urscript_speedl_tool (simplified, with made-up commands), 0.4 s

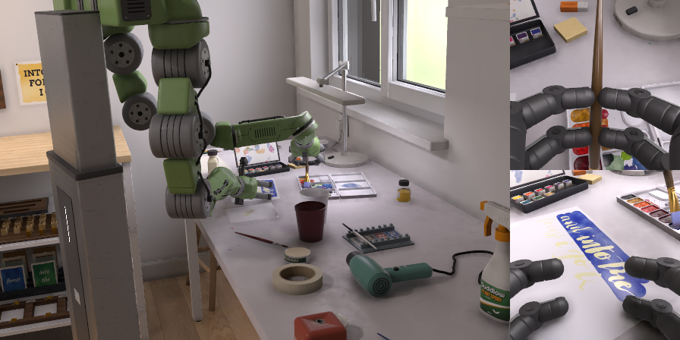R -23 628 1974, 41 36 84, 90 0 -44, 46, tips 18 -31 131, 18 31 131, -18 31 131, -18 -31 131. L 145 567 2093, 10 62 78, 99 0 -13, 1, tips 19 9 130, 18 -8 131, -18 -9 130, -18 10 130. Base. Camera 649, -1 27 96, 100 5 0

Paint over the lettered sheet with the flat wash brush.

right: speedl(in_tool([0.000, 0.000, 0.000, 0.00, 0.00, 0.00]), a=5)
right: rq_move(162)
right: set_thumb([0.000, 0.000, 0.000])
right: set_index([0.000, 0.000, 0.000])
right: set_middle([0.000, 0.000, 0.000])
right: set_ring([0.000, 0.000, 0.000])
left: speedl(in_tool([-0.001, 0.003, -0.001, 0.00, 0.00, 0.00]), a=5)
left: rq_move(255)
left: set_thumb([0.000, 0.000, 0.000])
left: set_index([0.000, 0.000, 0.000])
left: set_middle([0.000, 0.000, 0.000])
left: set_ring([0.000, 0.000, 0.000])
set_base([0.000, 0.000, 0.000])
